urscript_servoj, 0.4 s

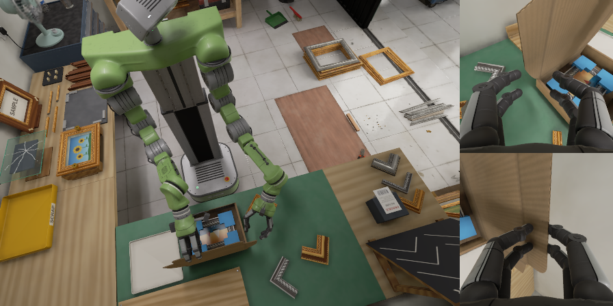R joints -18 6 63 58 10 -88 40, 722 -61 301, 82 0 -57, 57 0 82, 10, tips 18 -12 147, 18 14 147, -18 14 147, -18 -14 147. L joints 14 0 56 51 69 -88 62, 687 178 161, 62 -53 -58, -64 -76 1, 50, tips 18 33 146, 18 -33 147, -18 -33 147, -18 33 147. Torso joints 745. Base. Camera 805 116 1162, -45 5 -89, 26 96 -8
servoj([-0.3068, 0.1112, 1.1032, 1.0077, 0.1800, -1.5288, 0.7037]) # right
rq_move(235) # right
set_thumb([0.018, -0.012, 0.147]) # right
set_index([0.018, 0.014, 0.147]) # right
set_middle([-0.018, 0.014, 0.147]) # right
set_ring([-0.018, -0.014, 0.147]) # right
servoj([0.2464, 0.0021, 0.9851, 0.8920, 1.2127, -1.5351, 1.0883]) # left
rq_move(154) # left
set_thumb([0.018, 0.033, 0.146]) # left
set_index([0.018, -0.033, 0.147]) # left
set_middle([-0.018, -0.033, 0.147]) # left
set_ring([-0.018, 0.033, 0.147]) # left
set_torso([0.745])
set_base([0.000, 0.000, 0.0000])

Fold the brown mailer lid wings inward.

servoj([-0.3423, -0.1066, 1.0648, 1.2296, -0.0089, -1.2731, 0.6725]) # right
rq_move(255) # right
set_thumb([0.018, 0.011, 0.133]) # right
set_index([0.018, -0.022, 0.124]) # right
set_middle([-0.018, -0.023, 0.124]) # right
set_ring([-0.018, 0.023, 0.123]) # right
servoj([0.2460, 0.0032, 0.9843, 0.8911, 1.2119, -1.5343, 1.0881]) # left
set_base([0.000, 0.000, -0.0002])
